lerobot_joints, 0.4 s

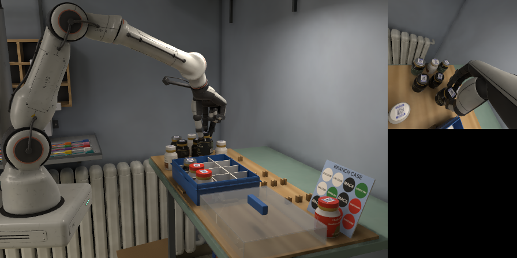R joints -27 16 98 21 46 -68, 576 365 139, 0 0 -100, 47 88 0, 34, tips 21 38 176, 34 93 178, 9 93 178, -14 57 85, -30 58 77. Torso joints 469. Base. Camera 492 -1003 446, 3 98 -21, 100 -3 -1
{"j1.pos": -26.6, "j2.pos": 15.7, "j3.pos": 97.8, "j4.pos": 21.0, "j5.pos": 45.9, "j6.pos": -67.9, "grip.pos": 25, "thumb_x.pos": 20.9, "thumb_y.pos": 37.8, "thumb_z.pos": 176.1, "index_x.pos": 34.0, "index_y.pos": 93.0, "index_z.pos": 178.2, "middle_x.pos": 8.9, "middle_y.pos": 93.4, "middle_z.pos": 177.7, "ring_x.pos": -13.5, "ring_y.pos": 57.1, "ring_z.pos": 85.2, "little_x.pos": -29.8, "little_y.pos": 57.6, "little_z.pos": 77.2, "t1.pos": 468.5, "forward.pos": 0.0, "left.pos": 0.0, "turn_left.pos": 0.0}

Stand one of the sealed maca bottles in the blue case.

{"j1.pos": -23.1, "j2.pos": 7.3, "j3.pos": 100.3, "j4.pos": 17.0, "j5.pos": 54.0, "j6.pos": -69.7, "grip.pos": 14, "thumb_x.pos": 22.9, "thumb_y.pos": 55.9, "thumb_z.pos": 172.1, "index_x.pos": 32.0, "index_y.pos": 83.0, "index_z.pos": 175.2, "middle_x.pos": 8.9, "middle_y.pos": 85.5, "middle_z.pos": 174.6, "ring_x.pos": -14.6, "ring_y.pos": 58.7, "ring_z.pos": 79.7, "little_x.pos": -30.3, "little_y.pos": 59.4, "little_z.pos": 72.1, "t1.pos": 468.5, "forward.pos": -0.1, "left.pos": 0.0, "turn_left.pos": 0.0}
